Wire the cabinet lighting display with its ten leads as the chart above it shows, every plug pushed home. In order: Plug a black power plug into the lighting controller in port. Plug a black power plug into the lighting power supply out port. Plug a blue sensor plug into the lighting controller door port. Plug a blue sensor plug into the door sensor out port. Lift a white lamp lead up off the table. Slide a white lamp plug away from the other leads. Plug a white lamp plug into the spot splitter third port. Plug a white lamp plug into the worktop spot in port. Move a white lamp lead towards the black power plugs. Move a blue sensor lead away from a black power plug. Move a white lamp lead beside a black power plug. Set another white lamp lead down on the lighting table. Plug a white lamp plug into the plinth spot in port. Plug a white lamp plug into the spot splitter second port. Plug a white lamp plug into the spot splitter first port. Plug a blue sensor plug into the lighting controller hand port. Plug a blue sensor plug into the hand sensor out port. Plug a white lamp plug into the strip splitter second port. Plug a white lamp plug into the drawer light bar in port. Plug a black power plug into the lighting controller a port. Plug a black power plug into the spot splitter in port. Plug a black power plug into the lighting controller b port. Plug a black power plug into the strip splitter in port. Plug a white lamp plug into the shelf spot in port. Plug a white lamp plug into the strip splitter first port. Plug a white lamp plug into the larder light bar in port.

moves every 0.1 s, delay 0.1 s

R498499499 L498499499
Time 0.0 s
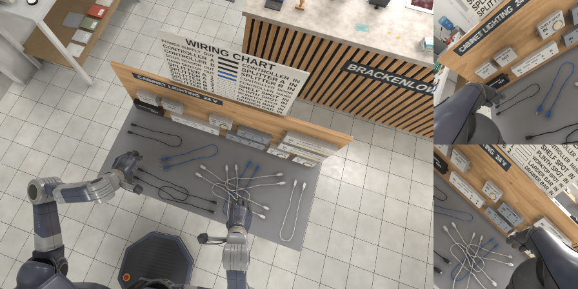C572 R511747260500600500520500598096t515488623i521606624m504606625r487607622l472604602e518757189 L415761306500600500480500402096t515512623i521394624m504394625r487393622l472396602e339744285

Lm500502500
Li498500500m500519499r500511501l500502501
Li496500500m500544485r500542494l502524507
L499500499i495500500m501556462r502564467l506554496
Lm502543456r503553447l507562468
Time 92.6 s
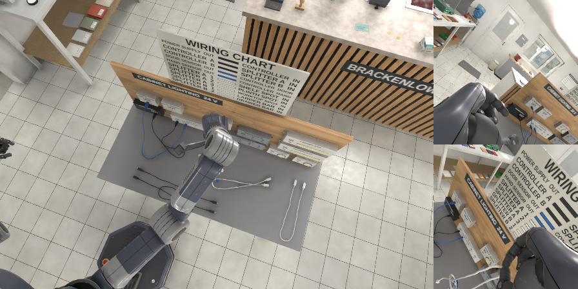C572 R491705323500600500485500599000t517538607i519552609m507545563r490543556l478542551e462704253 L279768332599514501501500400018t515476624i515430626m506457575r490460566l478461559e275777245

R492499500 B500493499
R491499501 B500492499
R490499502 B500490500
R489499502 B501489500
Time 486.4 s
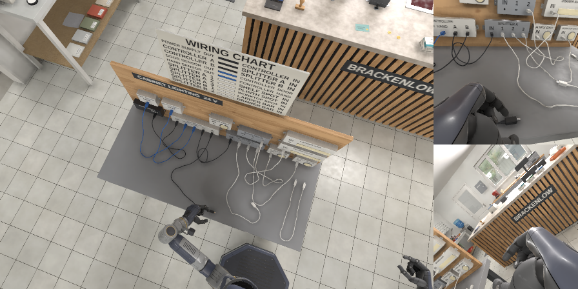C572 R694807215425514564565500576018t515523624i515570625m506543574r490540566l478539560e642818151 L485840268562577485477500403019t515477624i515429626m507456574r490460566l478461559e497823200

L504507511500504500500
L501502503500501500500
hold
hold
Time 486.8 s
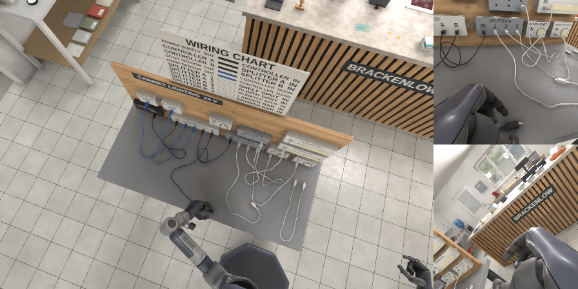C572 R694806215425514564565500576018t515523624i515570625m506543574r490540566l478539560e642818151 L486842271562577483473500404019t515477624i515429626m507456574r490460566l478461559e495822201

L503503502500501500500
L506507506500502500500i500502500
L505510504t501495499i501507499m500500499r500500499
L501511500t500497500i500504500m499500500r501500500
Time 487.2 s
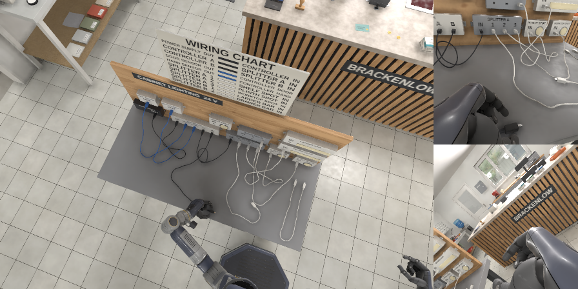C572 R694807215425514564565500576018t515523624i515570625m506543574r490540566l478539560e642818151 L488845273561577481471500404017t515476624i515431626m507456574r490460566l478461559e495822202

L499510499500500500500t501495499i501505499r500500499
L499507499t501488497i502511497m500500498r500499498l501500498
L499504499t500499500i500503500m500500501r499500500l501500500
Lt500494499i500508498m500500499r500500499l501500499
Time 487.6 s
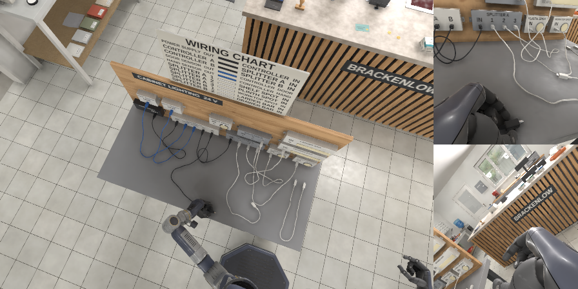C572 R694806215425514564565500576018t515523624i515570625m506543574r490540566l478539560e642818151 L488848273561577481471500404003t516467622i517440624m506457573r490460565l479461558e496822202

Lt499506502i498493502m500500502r500500502l500500501
Lt499503502i500500501m500500501r500500501
Lt499502501i500499501m500500501
Lt500490497i502511497m500500498r500500498l500500499
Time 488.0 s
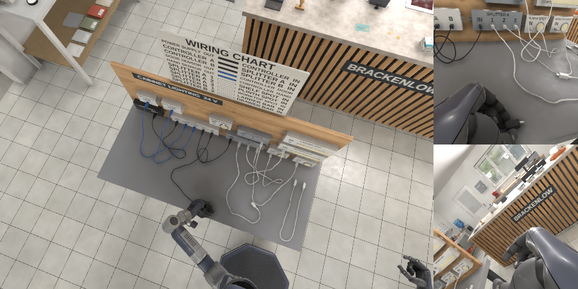C572 R695807215425514564565500576018t515523624i515570625m506543574r490540566l478539560e642818151 L488848273561577481471500404006t516469624i516438625m506457574r490460566l479461559e495822202

Lt501480493i503520492m500500497r500500497l501500497
Lt501478492i503521491m500500497
Lt500487496i502512496m500500497r500500497
Lt499494498i501506498m500500497r500500497l501500498
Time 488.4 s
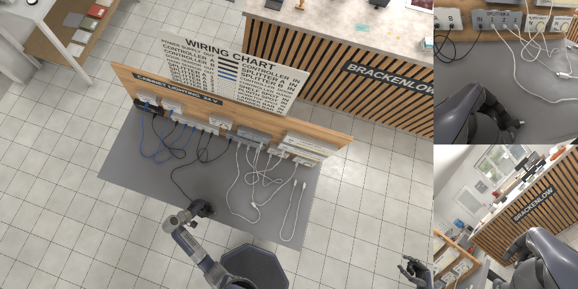C572 R694807215425514564565500576018t515523624i515570625m506543574r490540566l478539560e642818151 L488848273561577481471500404001t516465623i516443624m506456571r490460563l479461556e495822202

L500500500t500491497i502508497m500500497l500500498
Lt499492498i501508497m500500497r500500497l500500498
L500498499t500491498m500500497l500500498
L500491499500499500500t500488496i501511496m500500497r500499497l500499498
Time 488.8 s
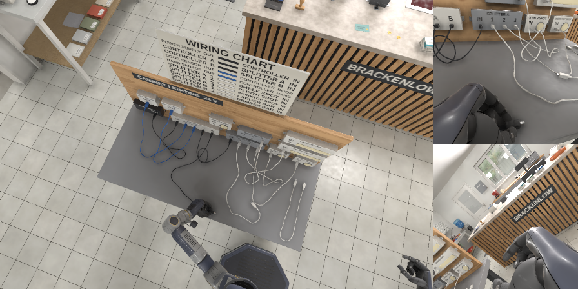C572 R694807215425514564565500576018t515523624i515570625m506543574r490540566l478539560e642818151 L488848273561577481471500404001t516466623i516443624m506456567r490460560l479460554e495822202

L500481499500497500500t501489497i502510497m500500497l500499498
L500471499501491500500t501488496i502511496m500500497r500499498
L501466502501485500500r500499498l500499499
L507470513500482499500i502512496m500499498l500499499
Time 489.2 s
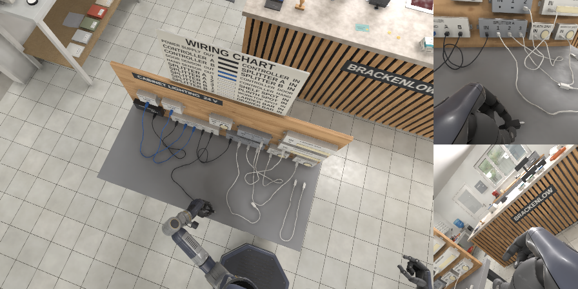C572 R694806215425514564565500576018t515523624i515570625m506543574r490540566l478539560e642818151 L488837274563577490484500401001t516465623i516442624m506456564r490459557l478459552e498823201

L513476524500481499500t501485495i502515494r500499499
L516480529500481500500t502482494i503518493r499498499
L516482531500481500500t501488496i502511496
L516484531500481500500t501487496i502513495
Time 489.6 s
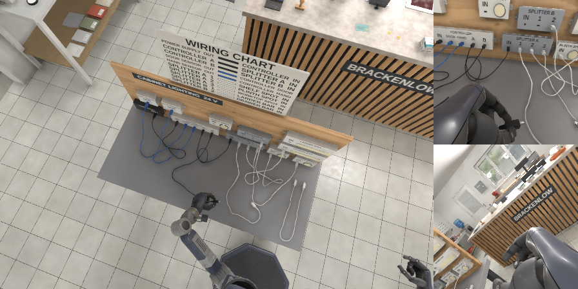C572 R695807215425514564565500576018t515523624i515570625m506543574r490540566l478539560e642818151 L495827287563577508513500401001t516465623i517443625m506455563r490457556l478458551e503824200

L516484530501481500500
L517484531501480500500t502484494i502516493
L517485531500480500500t503480493i504519492
L517485532500481500500t503477491i504522490
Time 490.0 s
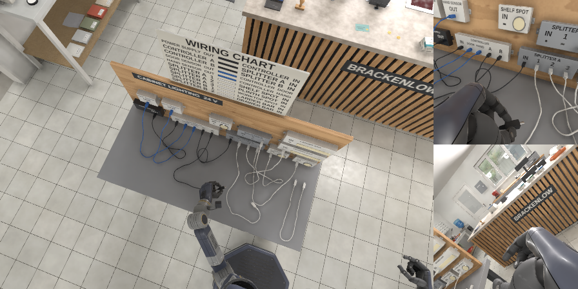C572 R695806215425514564565500576018t515523624i515570625m506543574r490540566l478539560e642818151 L502821301558577526541500409001t516465623i517443624m506455563r490457556l478458551e503824202

L517485532501481500500t503474489i504524488
L517486532501480499500t504478491i499522490e488495519
L518486532501480499500t506475489i502525488
L517485532500481500500t506476490i504523489
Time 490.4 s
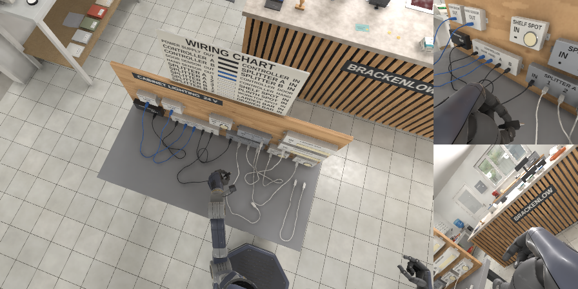C572 R695806215425514564565500576018t515523624i515570625m506543574r490540566l478539560e642818151 L510815316548577542565500424001t515465623i516443625m506455563r490457556l478458551e499822211

L518486532500481500500t504481493i503519492
L517486533501480500500t503484494i502516493
L517487533501480500500t502489496i502511496l500499499
L517487533500480500500
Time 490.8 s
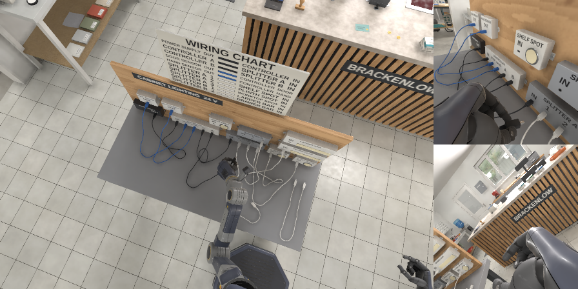C572 R695807215425514564565500576018t515523624i515570625m506543574r490540566l478539560e642818151 L518809332534577554584500446001t517465624i516442625m506455563r490457556l478458551e498815229

L517488533500481499500e512474547
L515491530501485499500t501487496i502513495e513475539
L512494526501489500500l501501500
L508497520500494500500t501488497i502512496
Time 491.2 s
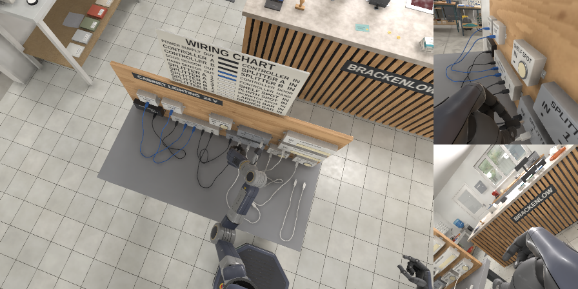C572 R695807215425514564565500576018t515523624i515570625m506543574r490540566l478539560e642818151 L524805346521577561594500467001t517465624i516443625m506455563r489457556l478458550e504805246

L505500514t501488496
L501501507
hold
hold
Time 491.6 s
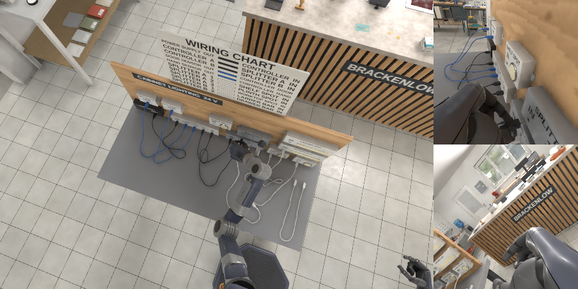C572 R695807215425514564565500576018t515523624i515570625m506543574r490540566l478539560e642818151 L526805350520577561595500469001t517465624i516442625m506455563r489457556l478458550e506802250

hold
hold
L499500502501503500500
L498501505501505500500
L498501504
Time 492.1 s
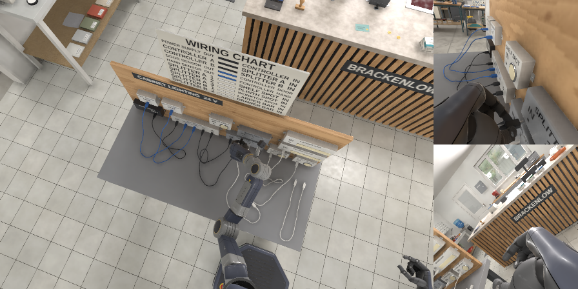C572 R695807215425514564565500576018t515523624i515570625m506543574r490540566l478539560e642818151 L526805351522576561594500466001t517465624i516442625m506455563r489457556l478458550e505802249

L499500503
L501499502
L501499501
L500499501
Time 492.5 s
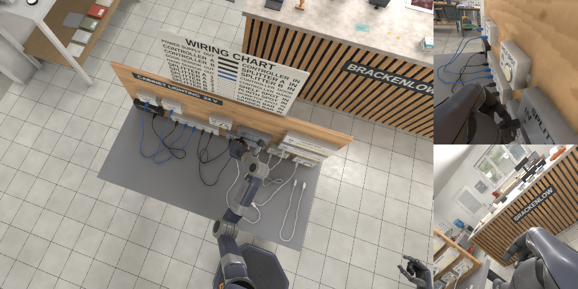C572 R695807215425514564565500576018t515523624i515570625m506543574r490540566l478539560e642818151 L526806352523576561594500465001t517465624i516442625m506455563r489457556l478458550e505802250

L500499502t501487495i503514494
L501499502t501489496i502513495
L502500503501499500500t501487496i502514495
L503500503t502484494i503517493
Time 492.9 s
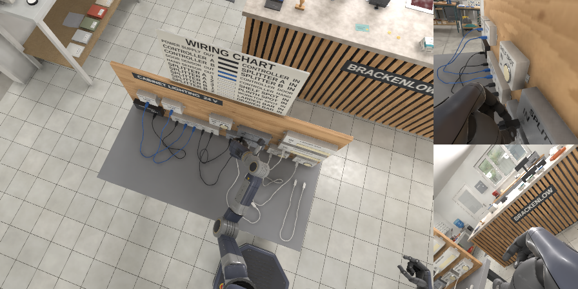C572 R694806215425514564565500576018t515523624i515570625m506543574r490540566l478539560e642818151 L526805353522576561594500465001t516465623i516442625m506455563r489457556l478458550e506801250

L504500503500499500500t503481493i504520492
L503499503t503478491i504523489
Lt504476490i502526487
Lt506474489i499529484
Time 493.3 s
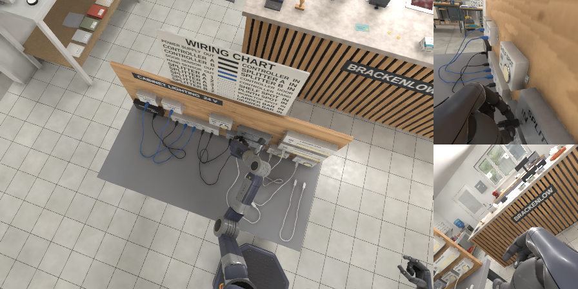C572 R694806215425514564565500576018t515523624i515570625m506543574r490540566l478539560e642818151 L526805354521576561594501467000t514463623i521442625m506455563r489457556l478458550e507800251

Lt508474488
Lt509473488i505528486
hold
hold
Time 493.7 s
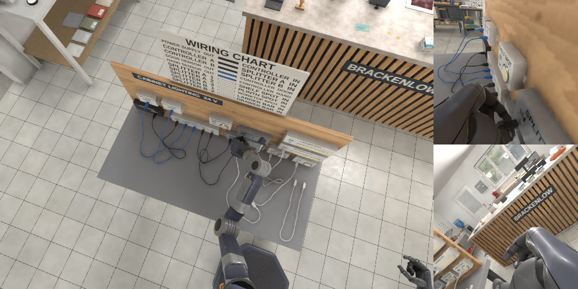C572 R695806215425514564565500576018t515523624i515570625m506543574r490540566l478539560e642818151 L527805354521576561594501467000t514464623i516443625m506455563r489457556l478458550e507800251

hold
L502500501501498499500
L503500502501496499500t508469484i506531483
L503502503501497500500t509468484i507531482
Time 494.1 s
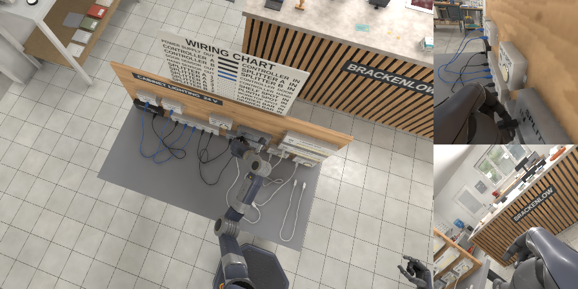C572 R694806215425514564565500576018t515523624i515570625m506543574r490540566l478539560e642818151 L527805354520576562595500469000t514464623i516443625m506455563r489457556l478458550e508800252

L503504503i507532482
L503502504
L503499505500500500500
L503500505
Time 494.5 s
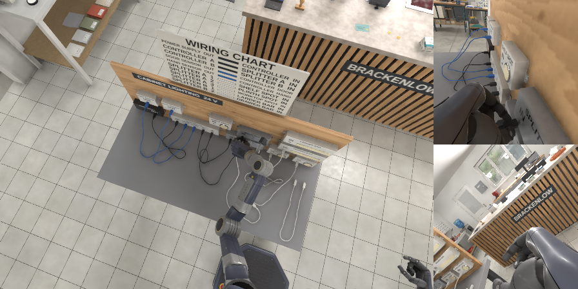C572 R694806214425514564565500576018t515523624i515570625m506543574r490540566l478539560e642818151 L527805354519575563596500471000t514464623i516443625m506455563r489457556l478458550e509799252

L503503505
L503503506501500500500
L504502506
L504501506
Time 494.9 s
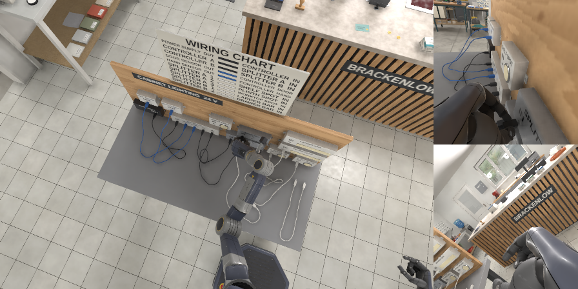C572 R694806214425514564565500576018t515523624i515570625m506543574r490540566l478539560e642818151 L527805355518575563596501472000t514464623i516443625m506455563r489457556l478458550e509799253

hold
hold
L503501506500503499500
L502500506500506499500
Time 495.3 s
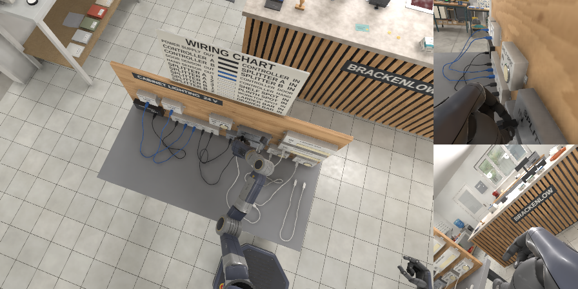C572 R694806214425514564565500576018t515523624i515570625m506543574r490540566l478539560e642818151 L528805355518575563596501472000t514464623i516442625m506455563r489457556l478458550e509799253

L502502506501505500500
L503504506t511469484i507531483
L503502505
L503499504
